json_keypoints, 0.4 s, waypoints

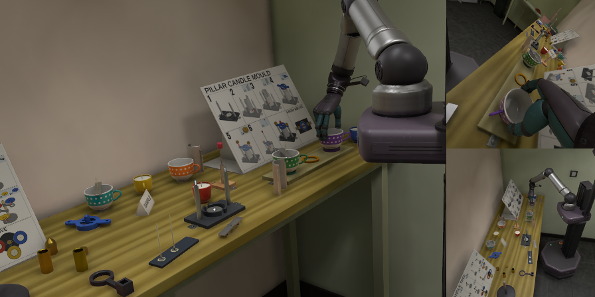R 312 -433 71, 0 1 -100, 41 91 1, 74, tips 15 5 125, 24 94 125, 6 93 126, -10 43 56, -22 42 50. Base. Camera -2 1327 590, 36 -89 -29, -93 -35 -10
{"arm": {"points": [312.0, -434.2, 190.6, 292.9, -476.0, 70.3, 331.2, -390.7, 70.9], "thumb": [14.7, 4.9, 124.5], "index": [23.8, 93.9, 125.5], "middle": [6.2, 93.0, 125.5], "ring": [-10.3, 43.2, 55.7], "little": [-22.1, 41.9, 50.5]}, "base": [0.0, 0.0, 0.000]}

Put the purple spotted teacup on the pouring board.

{"arm": {"points": [311.6, -433.7, 188.4, 292.4, -478.5, 68.1, 331.6, -387.6, 68.7], "thumb": [14.8, 1.3, 124.5], "index": [24.0, 97.5, 125.5], "middle": [6.2, 96.4, 125.6], "ring": [-10.7, 42.8, 55.5], "little": [-21.3, 41.1, 51.2]}, "base": [0.3, -0.8, 0.000]}
